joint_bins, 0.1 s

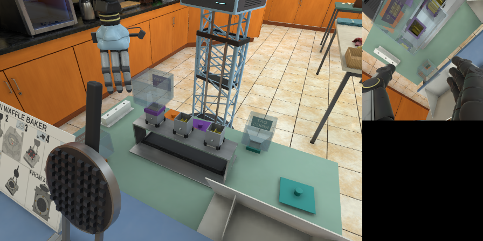R joints -21 49 -13 93 16 40 -52, 760 158 389, -2 0 -100, 60 80 -1, 138, tips 0 -82 176, 30 80 179, 0 79 178, -30 79 178. Torso joints 785. Camera 1123 800 732, -58 -54 -61, -69 72 2

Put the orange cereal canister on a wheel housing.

135 137 133 114 122 131 109 230 128 128 128 128 128 128 128 128 128 128 128 128 127
